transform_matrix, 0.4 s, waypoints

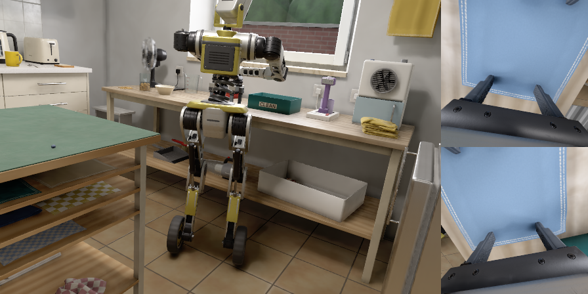R 457 -23 800, 0 0 -100, 91 -41 0, 85. L 517 117 800, 0 0 -100, -91 41 0, 85. Base. Camera -1634 -275 1121, 95 15 -28, 18 -98 8
right matrix: 0.411 0.912 0.001 0.457 0.912 -0.411 0.001 -0.023 0.001 0.000 -1.000 0.800; gripper: 0.085
left matrix: -0.411 -0.912 0.002 0.517 -0.912 0.411 0.001 0.117 -0.002 -0.001 -1.000 0.800; gripper: 0.085
base: 0.000 0.000 0.000

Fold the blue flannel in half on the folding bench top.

right matrix: 0.408 0.913 0.002 0.457 0.913 -0.408 0.001 -0.022 0.001 0.001 -1.000 0.796
left matrix: -0.411 -0.912 0.002 0.517 -0.912 0.411 0.001 0.117 -0.002 -0.002 -1.000 0.795
